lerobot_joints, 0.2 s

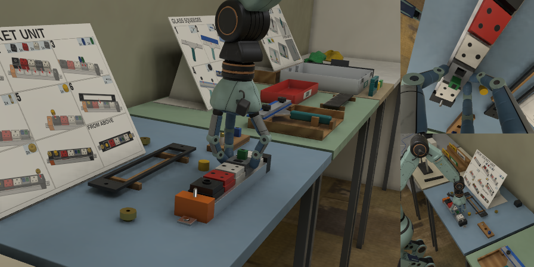R joints 17 20 119 7 32 -23, 378 -120 847, 1 1 -100, 100 1 1, 32, tips 0 -46 146, 10 7 146, -11 7 147. Torso joints 220. Base. Camera 28 750 1145, 42 -87 -26, -89 -45 6
{"j1.pos": 17.0, "j2.pos": 19.6, "j3.pos": 119.0, "j4.pos": 6.9, "j5.pos": 31.9, "j6.pos": -23.1, "grip.pos": 22, "thumb_x.pos": 0.0, "thumb_y.pos": -46.2, "thumb_z.pos": 146.3, "index_x.pos": 10.4, "index_y.pos": 7.0, "index_z.pos": 146.3, "middle_x.pos": -10.9, "middle_y.pos": 6.9, "middle_z.pos": 146.6, "t1.pos": 219.7, "forward.pos": 0.0, "left.pos": 0.0, "turn_left.pos": 0.0}

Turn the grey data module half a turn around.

{"j1.pos": 17.0, "j2.pos": 19.8, "j3.pos": 119.0, "j4.pos": 6.9, "j5.pos": 31.7, "j6.pos": -23.1, "grip.pos": 12, "thumb_x.pos": 0.0, "thumb_y.pos": -37.2, "thumb_z.pos": 145.2, "index_x.pos": 7.6, "index_y.pos": 0.4, "index_z.pos": 143.6, "middle_x.pos": -7.8, "middle_y.pos": 1.5, "middle_z.pos": 144.1, "t1.pos": 219.7, "forward.pos": 0.0, "left.pos": 0.0, "turn_left.pos": 0.0}
